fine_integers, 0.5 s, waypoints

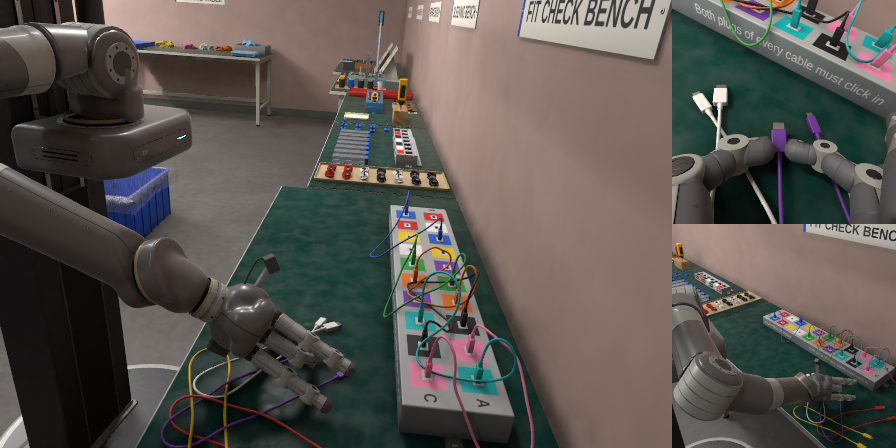R 523 -163 776, 72 39 -58, 56 -81 17, 9, tips 0 -21 159, 30 109 170, 0 11 161, -30 111 168. Base. Camera 689 -799 1280, -20 90 -39, 97 24 6
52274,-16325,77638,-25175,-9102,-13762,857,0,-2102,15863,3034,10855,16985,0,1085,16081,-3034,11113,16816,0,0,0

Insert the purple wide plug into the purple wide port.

53988,-11666,85933,-24447,-15402,-14099,0,0,-924,15260,3034,10686,17106,0,-563,15096,-3034,10664,17132,2,2,11
